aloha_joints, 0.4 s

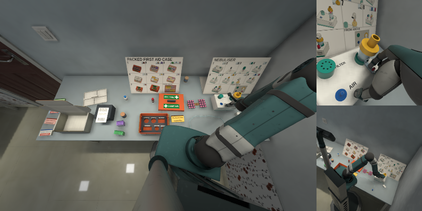R joints 33 36 130 -25 22, 479 -238 97, 18 15 -97, 64 -77 0, 41, tips 16 8 124, 15 85 126, 6 44 75. Torso joints 694. Base. Camera -3 190 822, 38 12 -92, 29 -96 0
[0.572, 0.629, 2.263, -0.433, 0.382, 0.43, 0.016, 0.008, 0.124, 0.015, 0.085, 0.126, 0.006, 0.044, 0.075, 0.694, 0.000, 0.000, 0.000]

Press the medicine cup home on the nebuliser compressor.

[0.570, 0.640, 2.261, -0.441, 0.383, 0.43, 0.015, 0.008, 0.124, 0.015, 0.085, 0.125, 0.006, 0.044, 0.075, 0.694, 0.000, 0.000, 0.000]
